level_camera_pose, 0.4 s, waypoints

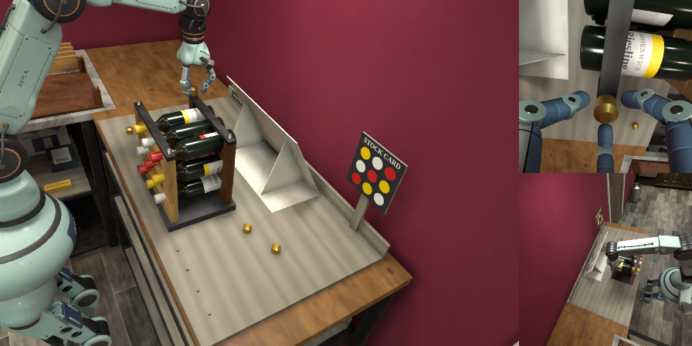R -142 567 1038, 0 100 -1, -99 0 -13, 39, tips 0 -28 147, 24 14 146, -24 13 146. Base. Camera 868, 7 65 76, 99 -11 0
R465642509500600499401500487039t500500500i500500500m500500500 B500500500

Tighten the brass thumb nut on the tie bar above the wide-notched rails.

R465642509500600499415500447039i499500500
